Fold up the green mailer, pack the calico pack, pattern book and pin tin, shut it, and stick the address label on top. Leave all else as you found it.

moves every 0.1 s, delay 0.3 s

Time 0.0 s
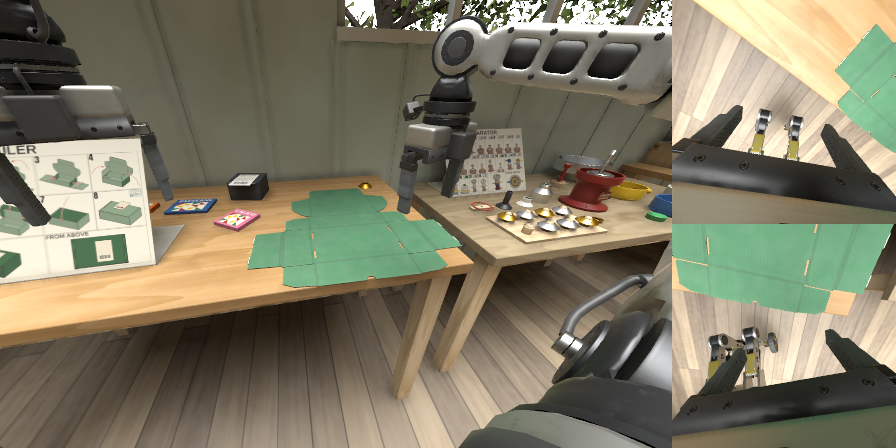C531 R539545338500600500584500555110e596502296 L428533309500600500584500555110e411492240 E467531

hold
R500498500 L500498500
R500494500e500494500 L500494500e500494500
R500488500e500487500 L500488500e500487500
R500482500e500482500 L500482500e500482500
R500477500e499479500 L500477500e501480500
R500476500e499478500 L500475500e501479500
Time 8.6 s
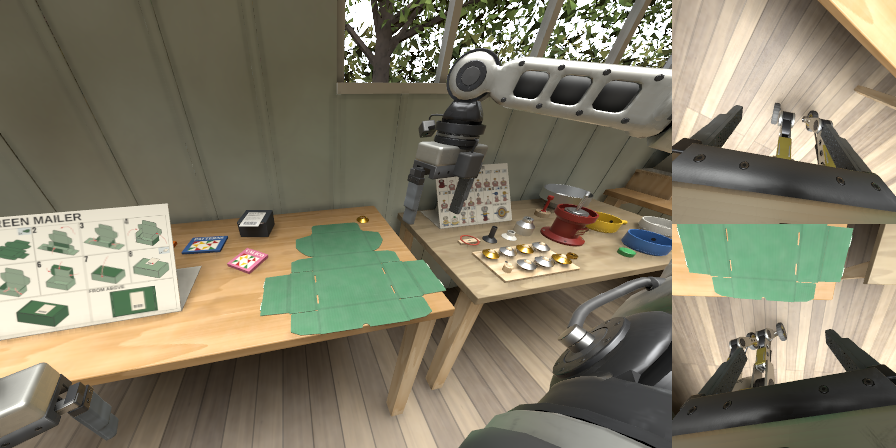C531 R544553339493600497591508542110e602511294 L414594266500600500584500554110e376539204 E467531

R487531495495505504500e501531508
R481530494495504504500e498532512
R475530492495502504500e493530515
R469528491496500503500e490530517
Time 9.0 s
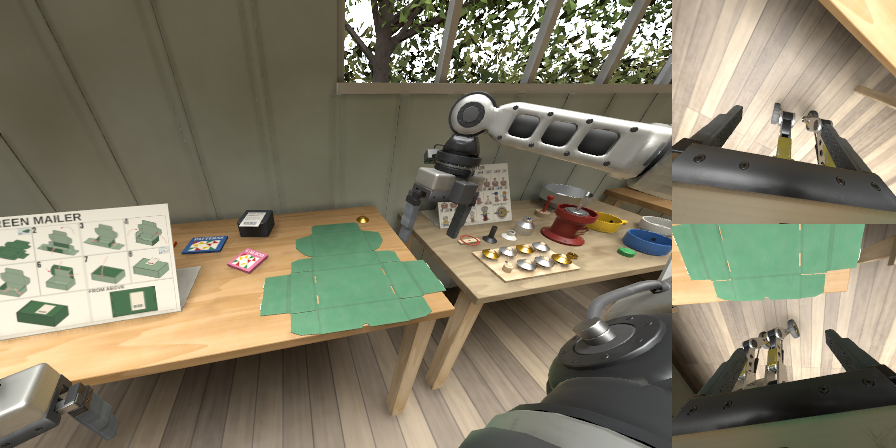C531 R544566338485598491594517531110e605523296 L414594266500600500584500554110e376539204 E467531

R466526489496499502500e485528520
R463522488497497501500e482521521
R461518486499495500500e478516522
R461515485500494499500e475511523
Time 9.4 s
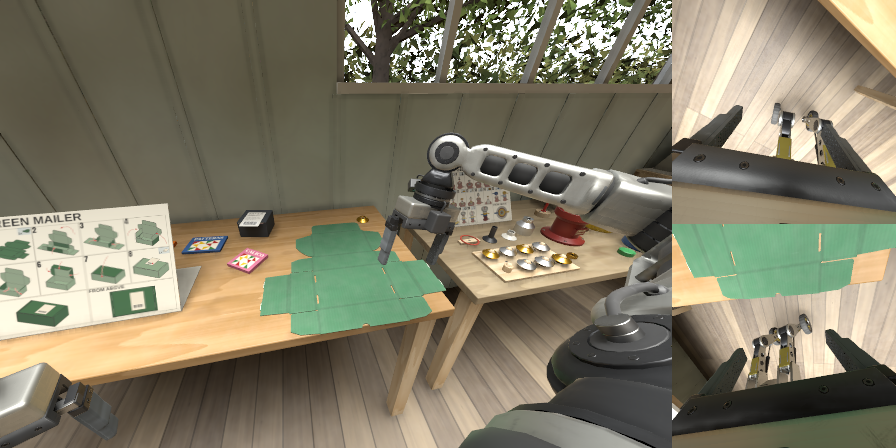C531 R533579335479597484593524526110e602537302 L414594266500600500584500554110e376539204 E467531

R463513484501494498500e474507522
R466511485502493497500e474503521
R469509485504493497500e474499519
R473507487505493496500e473495518
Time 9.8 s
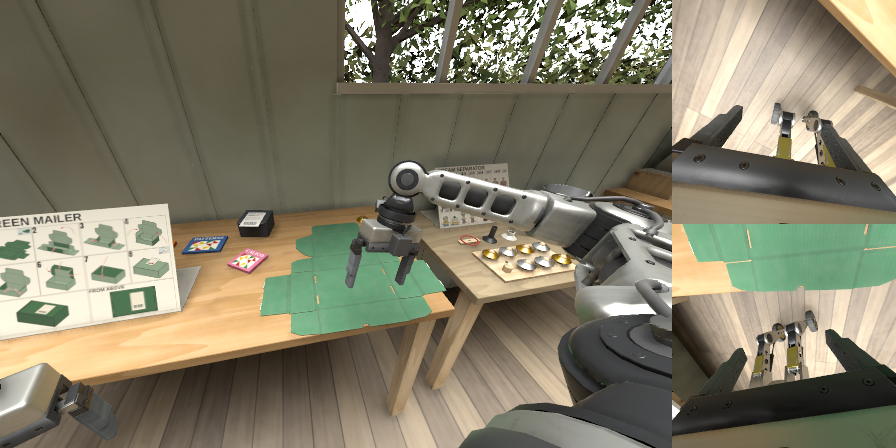C531 R516587329481596480592525531110e592545311 L414594266500600500584500554110e376539205 E467531

R477505488505493496500e474492516
R482504490506494496500e477491513
R486503492507495496500e478487511
R489503493506495496500e481488509
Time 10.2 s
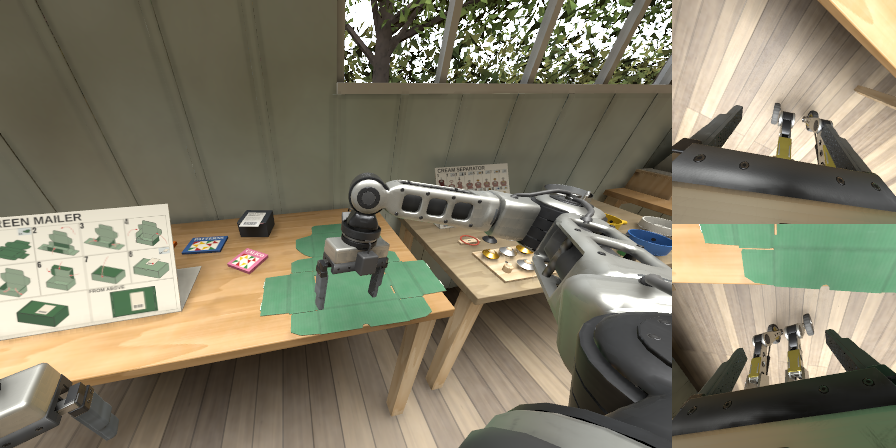C531 R502592322488598484589518542110e580545320 L414594266500600500584500554110e376539205 E467531

R491502495506496496500e483488508
R494502497505497497500e486489505 Le500498500
R496501498504498498500e490492504
R497501499503498498500e492494503
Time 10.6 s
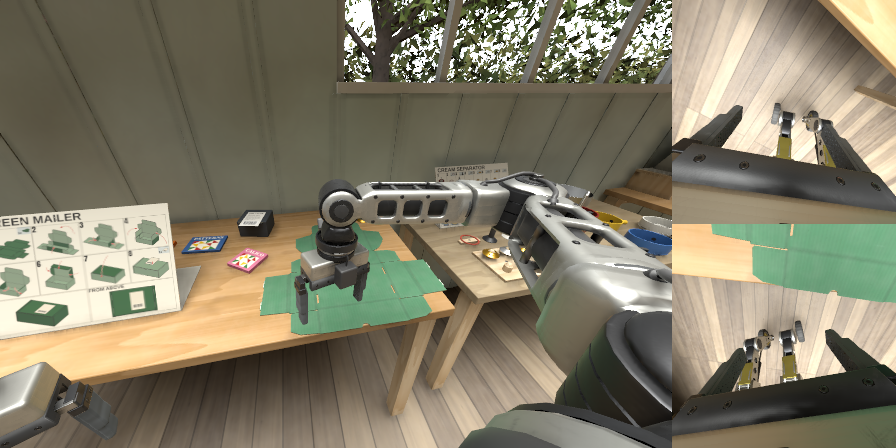C531 R496593319495600493586508551110e570540325 L414594266500600500584500554110e376539205 E467531

R498501499502499499500
hold
R500500500
hold
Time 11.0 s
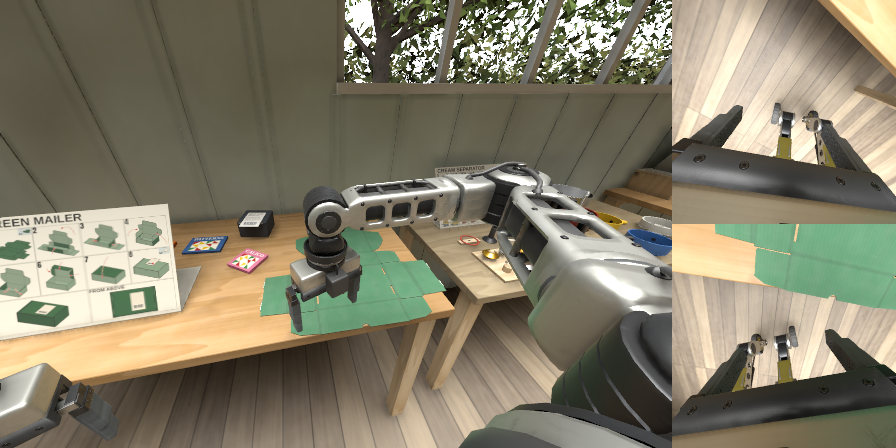C531 R493594318500600499584501554110e565537327 L414595266500600500584500554110e376539205 E467531

hold
hold
B495500495
B485500482
B472501467
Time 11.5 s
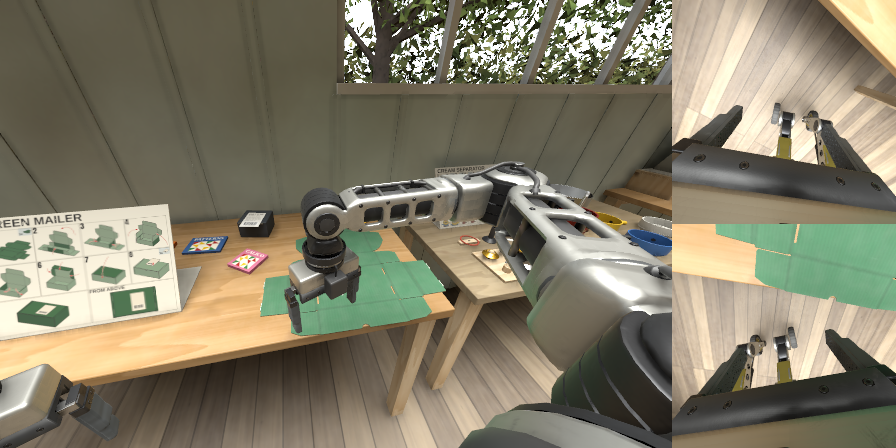C531 R493594318500600500584500554110e565537327 L414595266500600500584500554110e376539205 E467531

R503499499 B459502453
B450503442
L501499500 B444503434
B441503430
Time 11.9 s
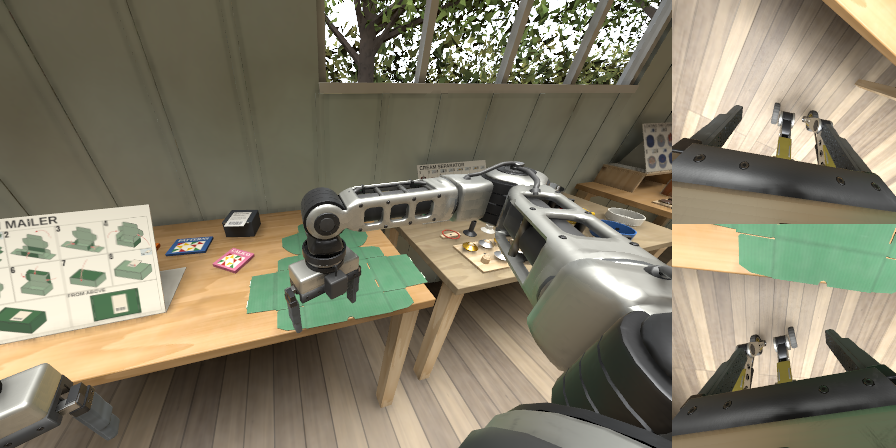C531 R493594318500600500584500554110e562537330 L414595266500600500584500554110e375539204 E467531

B441504430
B444504435
B451503443
B462502455
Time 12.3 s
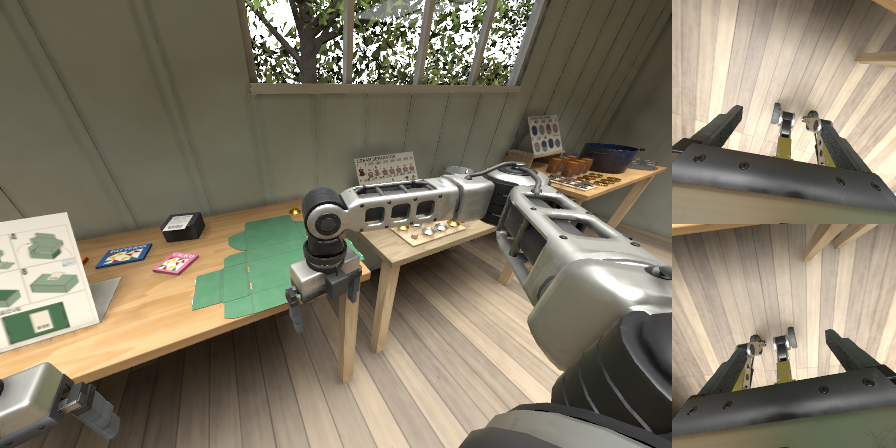C531 R494594318499600500584501554110e560537332 L414595266500600500584500554110e374539204 E467531

B474501468
R498501501500500499500 L498501500 B487500484
B499500491
B510500484
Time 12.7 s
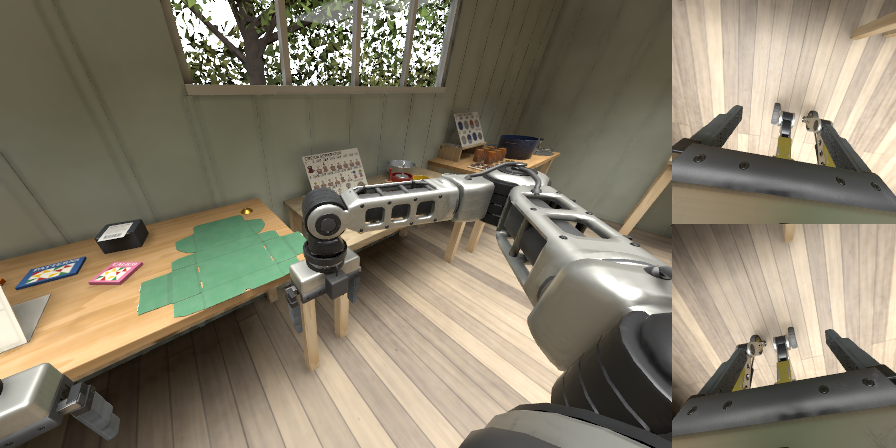C531 R493594318499600500584501555110e563537330 L414594266500600500584500554110e375539205 E467531

B518499468
B525499452
R501500501 L501500501 B530498441
B533498434
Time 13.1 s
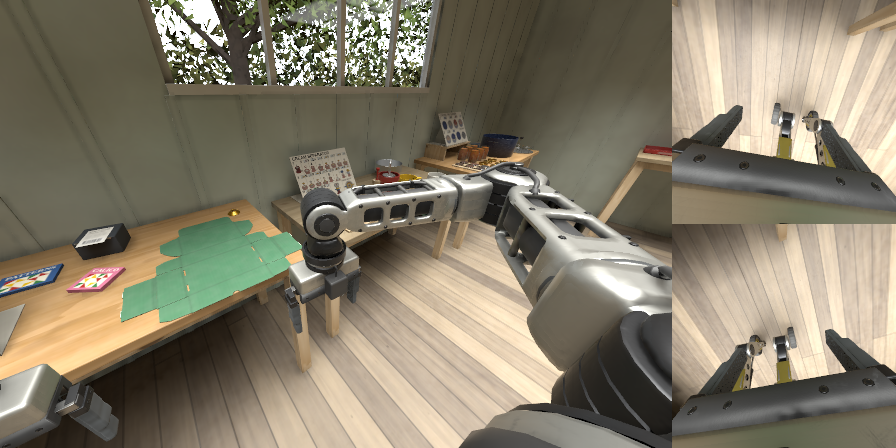C531 R494594318500600500584500554110e564537328 L414595266500600500584500554110e377539202 E467531

B534498432
L501500501 B533498434
B531498440
L500500500 B526498450
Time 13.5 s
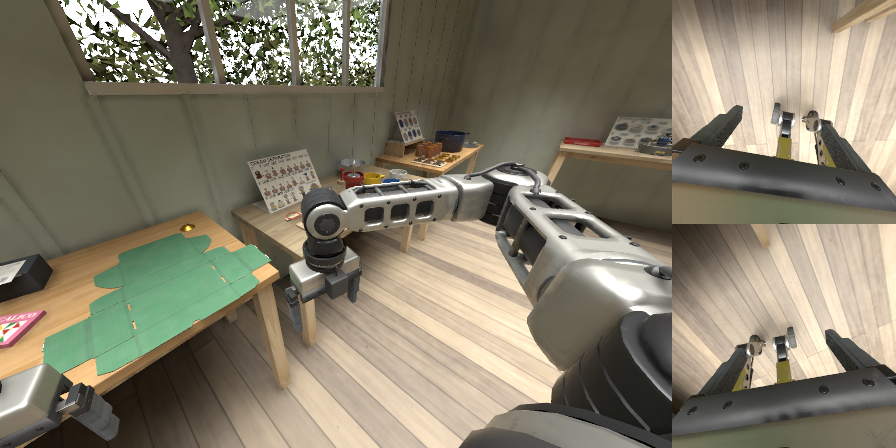C531 R494594318500600500584500554110e563536327 L414595266500600500584500554110e378539200 E467531

B518499463
B510500479
L500499498 B505500496
R499500499 L499500498 B510500512
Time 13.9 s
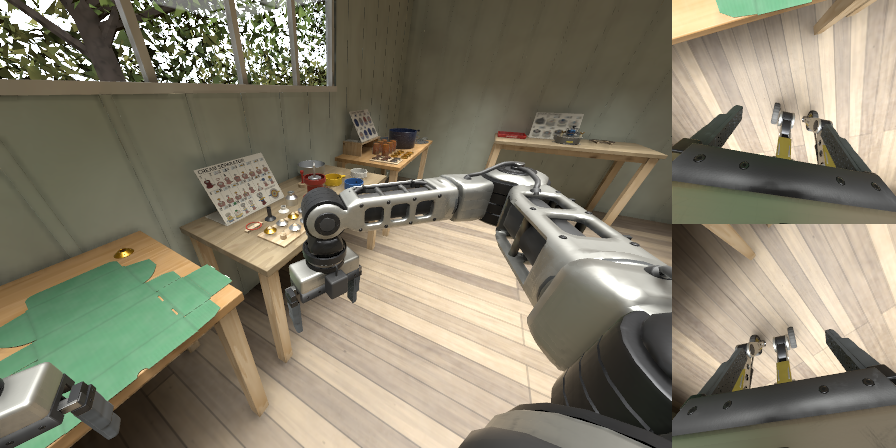C531 R494594318500600500584500554110e564536327 L414595266500600500584500554110e377539202 E467531

B523501526
R498501501 L499501501500499500500 B537501538
B548502548
L499501500 B556503556
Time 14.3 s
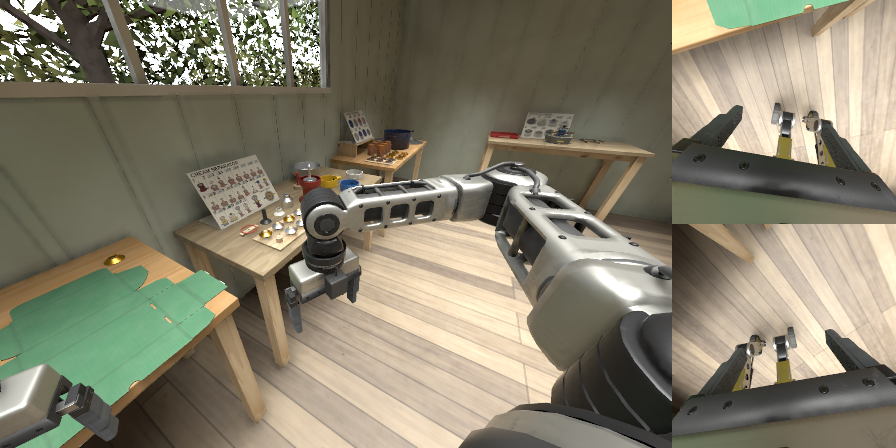C531 R493594318500600500584500555110e566537326 L413594266500600500584500554110e376539205 E467531

R499500500 B561503562
R498500500 B562503564
L500500500 B561504563
B557504558
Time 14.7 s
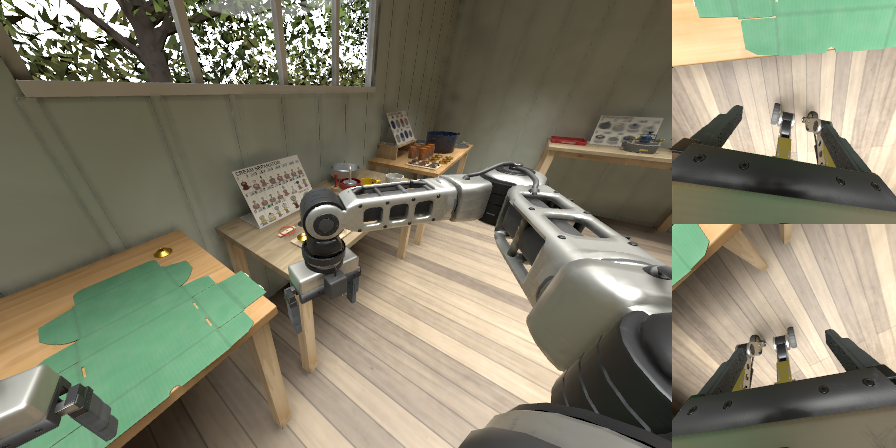C531 R493594318500600500584500554110e569537323 L413595266500600500583500555110e377539204 E467531

B549503551
B540502542
B529501530
B516500517
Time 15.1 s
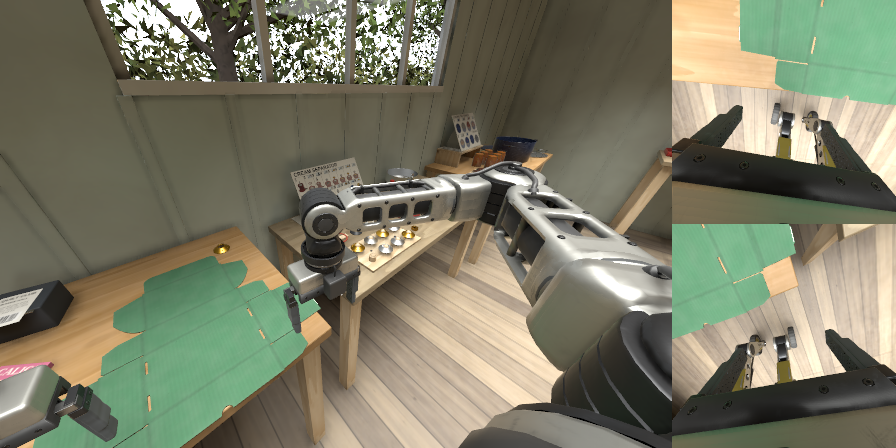C531 R493594318500600500584500554110e568536324 L414595266500600500584500555110e378539204 E467531

R502500500 L501499500
hold
hold
hold
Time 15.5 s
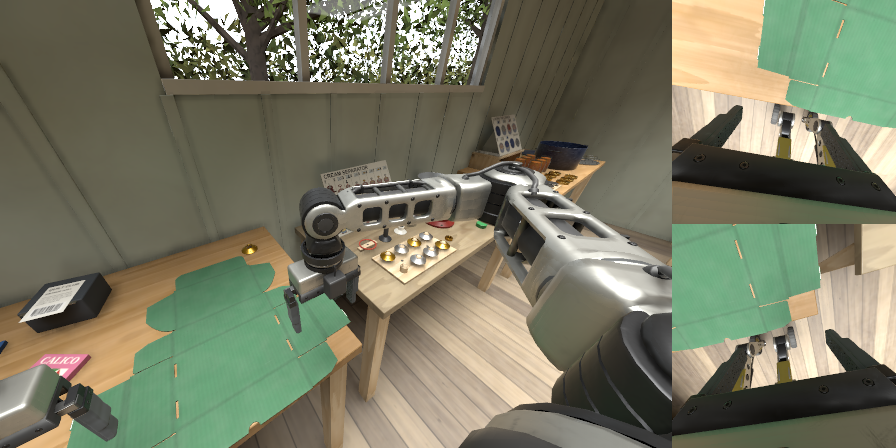C531 R493594317500600500584500554110e565536327 L414595266500600500584500555110e376539204 E467531

hold
hold
E501501
E516509
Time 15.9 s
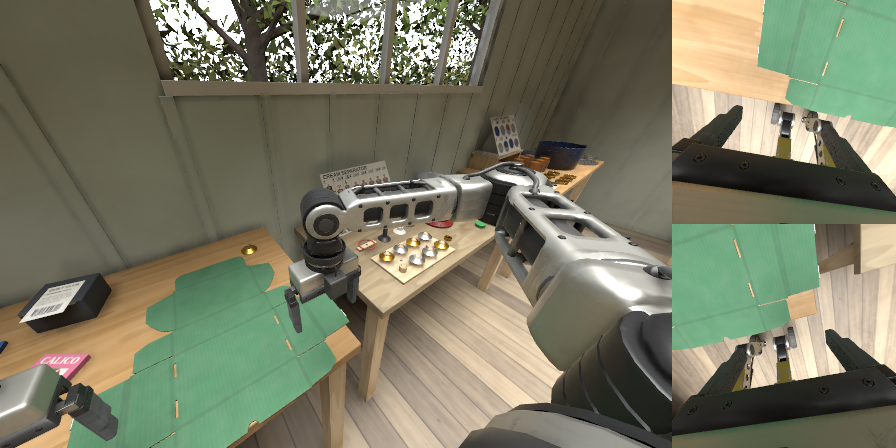C531 R493594318500600500584500554110e565537327 L414595266500600500584500555110e376539204 E467531

E545525
E576543
E598555
E600556
E581545
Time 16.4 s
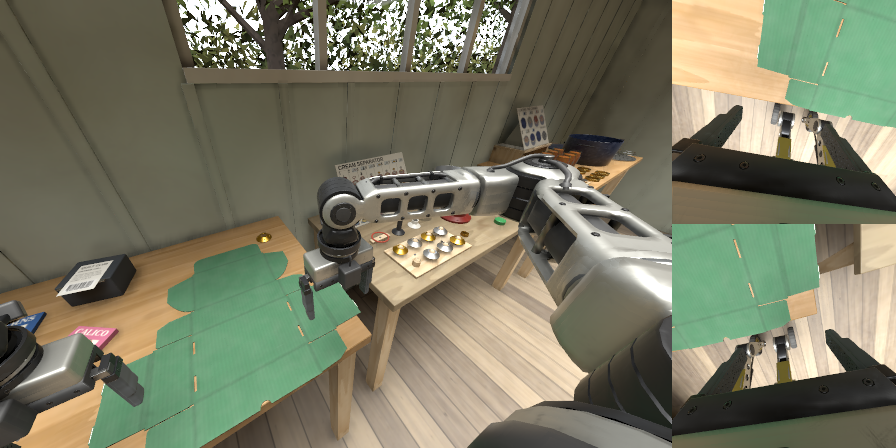C535 R503593318500600500589500545110e575535320 L418593275500600500589500546110e375537217 E473534

E549527
hold
hold
hold
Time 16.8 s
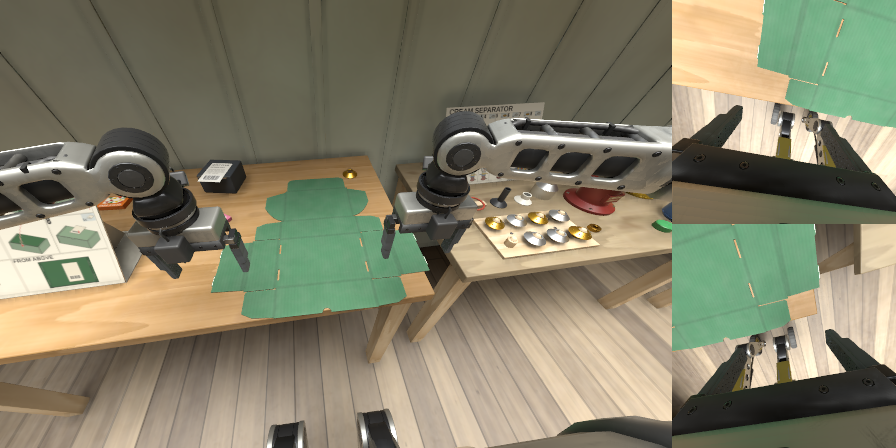C547 R539587311500600500600500508110e606530285 L444588304500600500600500508110e382532268 E496547

hold
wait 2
R503527505500500505460 L505526504500500495460
R505553510500499510460 L510552508500500490460
R505564508499500508460 L508563507500500492460
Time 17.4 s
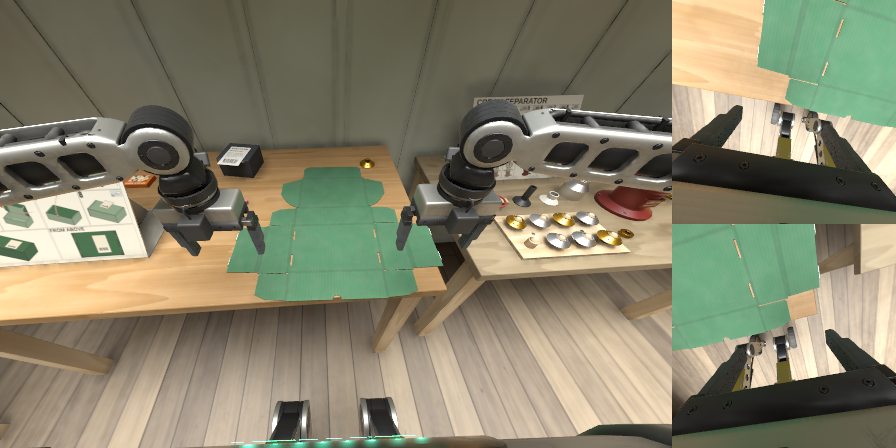C549 R543586309500600500600500503110e609529280 L448587306500600500600500503110e384531274 E498548

R502561503500500504470 L504561503501500496470
R500554500e495519502 L502554500e506520502
R499545500 L501544500
R499532500 L501532500
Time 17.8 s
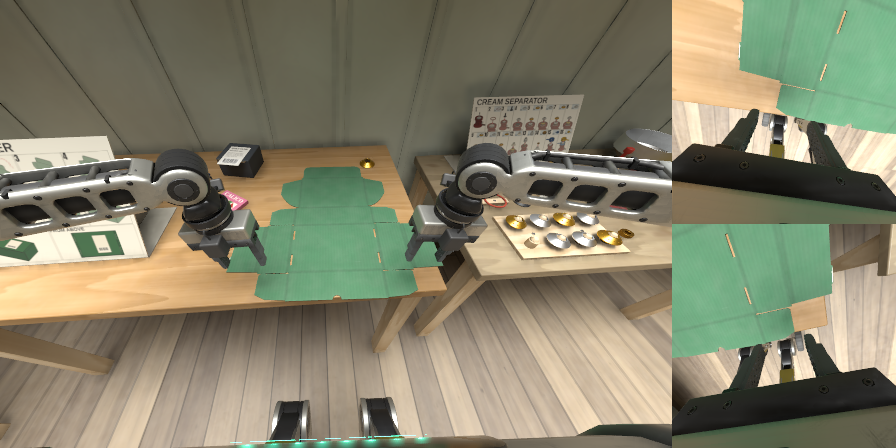C549 R544605312491600499600509503049e611537277 L451605309509600500600491503053e384540273 E498548

R500521500 L500521499
R501510500 L500510499
hold
L500503500
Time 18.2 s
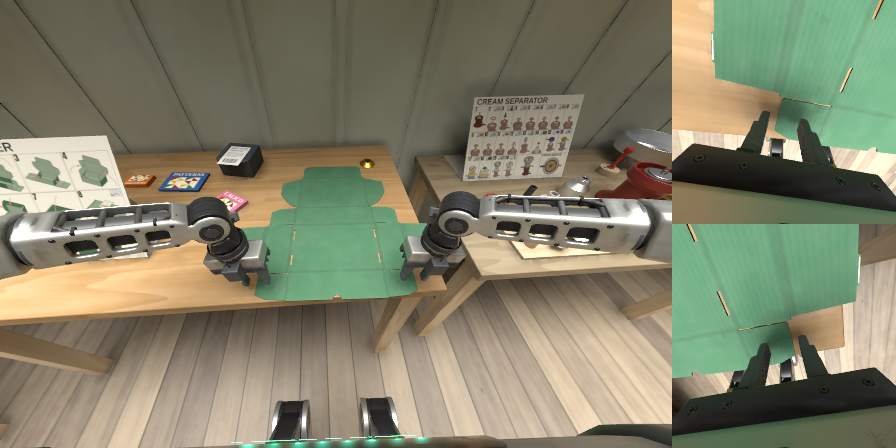C549 R544624312490599499599511504040e609545278 L451624309510599500599490503040e387547273 E498548

hold
R499503500
R496503499 L504503500
R492502499 L509502501
R488501499 L513501501
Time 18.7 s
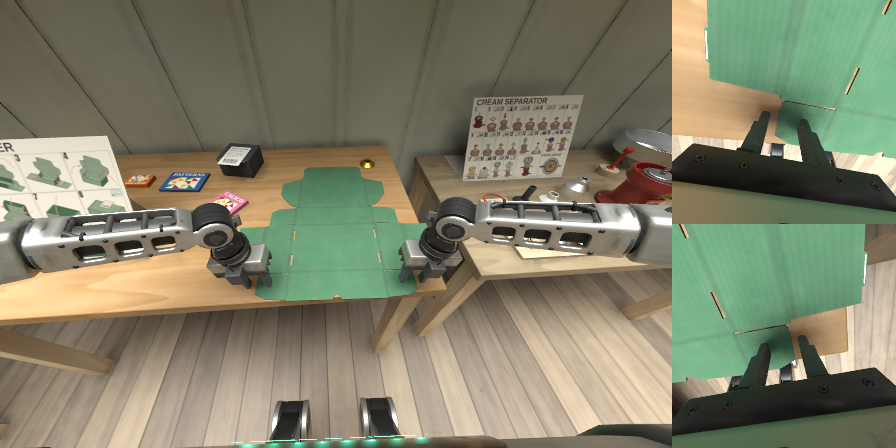C549 R544626312490599500599510504040e608546279 L452626309510599501599490503040e387548274 E498548

R486500499 L514500501
R490495499 L510495500
R491489499 L508489500
R489482500 L511482500
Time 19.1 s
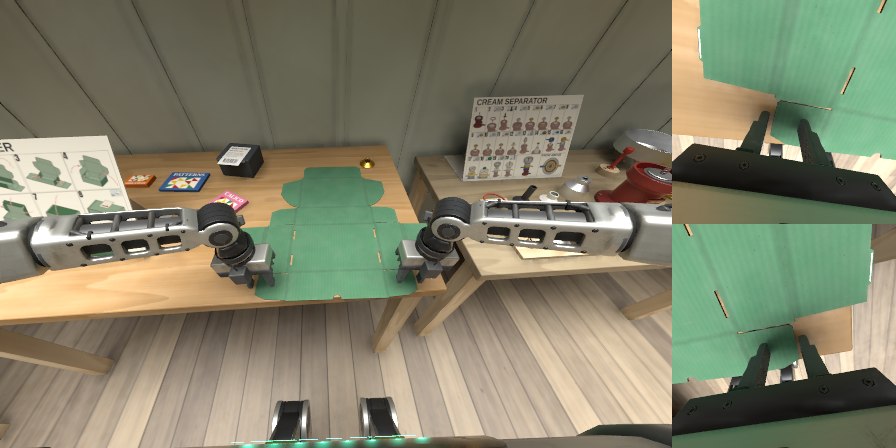C549 R542626312491600500600509503041e607546280 L454626309509600500600491503040e389549276 E498548

R485478499500500503496 L514478500500501497496
R479475499 L521476501
R472475499e492491511 L528475501
R465479498500499507500 L535479501500501493500
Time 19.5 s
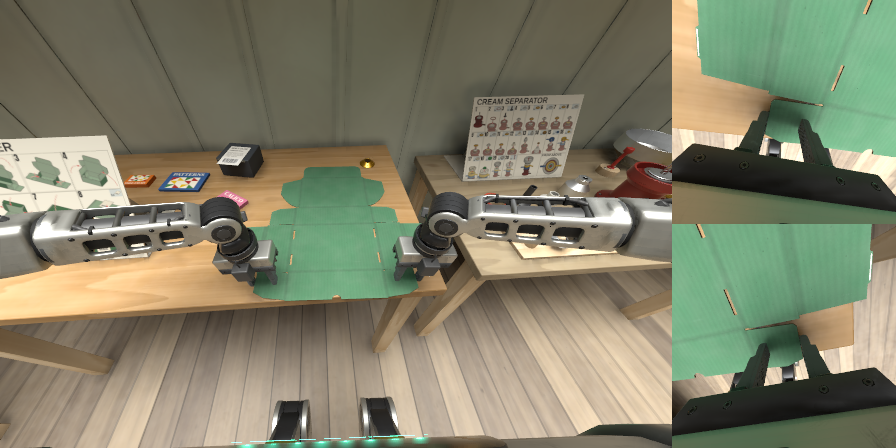C549 R541622312492600500600508503043e606545281 L455622309508600500600492504043e389548277 E498548

R461487498500499510477 L540487501500501490477e513499512
R459500498499499512500 L542500501501501488500
R462514498498499512497 L538514501500500488497
R470524499499500510500 L529524501499500490500
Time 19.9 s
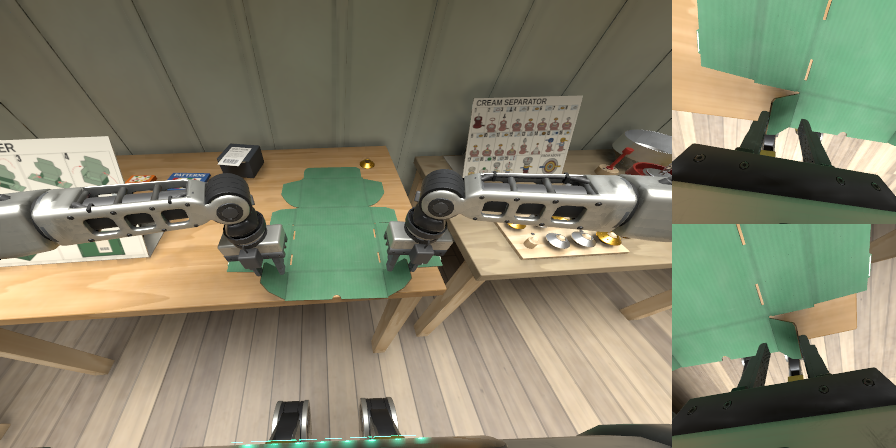C549 R533610313491600500600509502041e603541286 L463611310509600500600491504041e393545282 E498548

R479530499499500508500 L520531501500500492500
R485524500500500506500 L516524500501500493500
R492522499501500504500 L508522499
R496520500 L504519501500500498500
